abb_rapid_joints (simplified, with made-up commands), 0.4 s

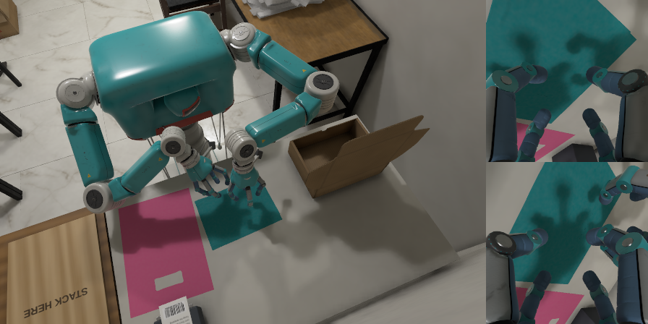R joints 60 19 -49 121 37 -100 93, 419 21 90, 49 35 -80, 87 -21 44, 54, tips 0 -34 123, 34 0 123, 0 34 123, -34 0 123. L joints 85 44 -71 109 73 -84 -16, 480 98 84, 30 -6 -95, 16 99 -1, 54, tips 0 34 123, 34 0 123, 0 -34 123, -34 0 123. Torso joints 355. Base. Camera 811 -25 944, -46 16 -88, 39 92 -3
T_ROB_R: MoveAbsJ [59.8,18.7,-49.5,120.9,36.6,-99.7,93.2], v10, fine, tool0;
T_ROB_R: g_MoveTo 53.8;
T_ROB_R: Set_thumb [0.0,-33.6,123.4];
T_ROB_R: Set_index [33.6,0.0,123.3];
T_ROB_R: Set_middle [0.0,33.7,122.8];
T_ROB_R: Set_ring [-33.6,0.0,123.2];
T_ROB_L: MoveAbsJ [85.1,43.8,-70.9,108.8,73.3,-84.2,-16.1], v10, fine, tool0;
T_ROB_L: g_MoveTo 54.3;
T_ROB_L: Set_thumb [0.0,33.9,123.4];
T_ROB_L: Set_index [33.9,0.0,123.4];
T_ROB_L: Set_middle [0.0,-33.8,123.1];
T_ROB_L: Set_ring [-33.5,0.0,123.3];
Set_torso [354.5];
Set_base [0.0,0.0,0.0];

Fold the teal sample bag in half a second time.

T_ROB_R: MoveAbsJ [60.7,5.7,-56.9,109.7,15.9,-110.0,115.7], v150, fine, tool0;
T_ROB_R: g_MoveTo 53.5;
T_ROB_R: Set_thumb [0.0,-33.3,123.3];
T_ROB_R: Set_index [34.1,0.0,123.2];
T_ROB_R: Set_middle [0.0,33.8,122.8];
T_ROB_R: Set_ring [-34.1,0.0,123.1];
T_ROB_L: MoveAbsJ [88.6,36.2,-78.2,101.7,65.0,-81.2,-40.1], v150, fine, tool0;
T_ROB_L: g_MoveTo 54.0;
T_ROB_L: Set_thumb [0.0,33.5,123.8];
T_ROB_L: Set_index [34.0,0.0,123.3];
T_ROB_L: Set_middle [0.0,-33.4,123.7];
T_ROB_L: Set_ring [-33.6,0.0,123.2];
